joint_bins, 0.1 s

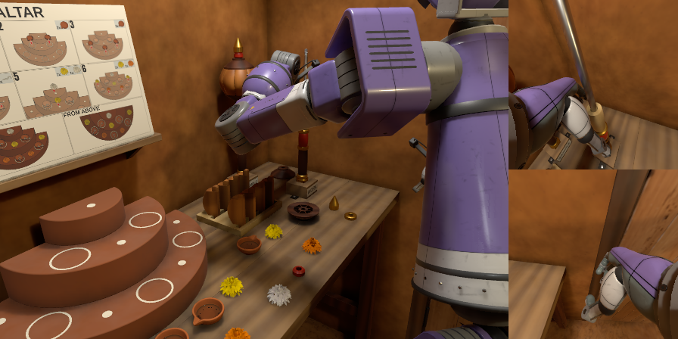R joints 63 50 -80 125 4 -94 140, 435 -183 69, 34 22 -91, 54 -84 0, 30, tips 16 16 107, 16 78 108, 6 43 74, -10 40 66. L joints 78 41 -39 98 53 -73 47, 610 157 275, 4 -37 -93, -100 -4 -2, 71, tips 15 12 123, 15 -104 124, 6 -43 74, -10 -40 66. Torso joints 441. Base. Camera -549 451 562, 92 -11 -37, -12 -99 -2

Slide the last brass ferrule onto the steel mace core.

128 128 128 128 128 128 128 81 128 128 128 128 128 128 128 128 128 128 128 128 128 129 129 127 130 128 126 165 128 120 130 128 133 129 128 128 128 128 128 128 128 128 128 128
